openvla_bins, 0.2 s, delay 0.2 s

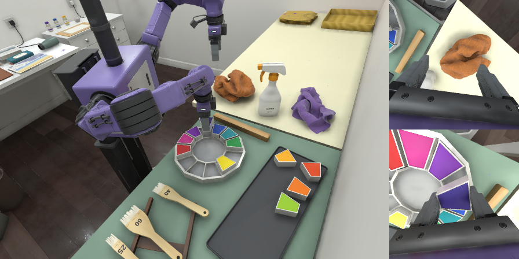R 47 -29 874, 12 72 68, 6 -69 72, 58. L 98 -341 934, 12 72 69, 17 -70 70, 94. Base. Camera 1534, -12 -72 -69

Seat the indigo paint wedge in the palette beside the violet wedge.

128 128 128 128 128 128 141 128 128 128 128 128 128 255 128 128 128
